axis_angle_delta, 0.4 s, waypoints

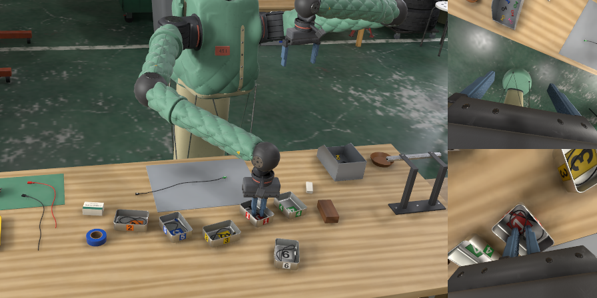R 1017 -264 18, 0 0 -100, -29 -96 0, 14. L 630 46 344, 0 0 -100, 0 -100 0, 110. Camera 2277 -999 1123, -77 37 -52, 38 92 8

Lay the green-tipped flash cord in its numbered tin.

right position: -1.2 -1.5 4.3; rotation: 0.12 0.32 -0.94 0.1
left position: 0.1 0.0 0.0
